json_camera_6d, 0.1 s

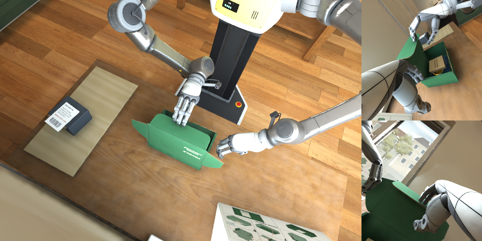R 10 -1 896, -35 91 21, -18 16 -97, 52, tips 13 17 134, 25 85 135, 7 86 135, -11 85 131. L 190 113 909, -16 50 85, 99 8 14, 64, tips 12 -11 134, 25 -91 136, 6 -91 135, -11 -91 131. Base. Camera 989, 9 -46 -88
{"right": {"position": [0.010, -0.001, 0.896], "rotation": [0.921, 0.375, -0.106, -0.175, 0.156, -0.972], "gripper": 0.052, "thumb": [0.013, 0.017, 0.134], "index": [0.025, 0.085, 0.135], "middle": [0.007, 0.086, 0.135], "ring": [-0.011, 0.085, 0.131]}, "left": {"position": [0.190, 0.113, 0.909], "rotation": [-0.002, -0.862, 0.507, 0.987, 0.081, 0.141], "gripper": 0.064, "thumb": [0.012, -0.011, 0.134], "index": [0.025, -0.091, 0.136], "middle": [0.006, -0.091, 0.135], "ring": [-0.011, -0.091, 0.131]}, "base": [0.000, 0.000, 0.000]}

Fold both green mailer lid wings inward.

{"right": {"position": [-0.015, -0.004, 0.893], "rotation": [0.937, 0.339, -0.087, -0.148, 0.157, -0.976], "gripper": 0.056, "thumb": [0.013, 0.015, 0.134], "index": [0.025, 0.087, 0.136], "middle": [0.007, 0.089, 0.135], "ring": [-0.011, 0.088, 0.131]}, "left": {"position": [0.196, 0.109, 0.902], "rotation": [-0.166, -0.860, 0.482, 0.969, -0.051, 0.243], "gripper": 0.069, "thumb": [0.012, -0.007, 0.134], "index": [0.025, -0.094, 0.136], "middle": [0.006, -0.094, 0.135], "ring": [-0.011, -0.095, 0.131]}, "base": [0.000, 0.000, 0.000]}
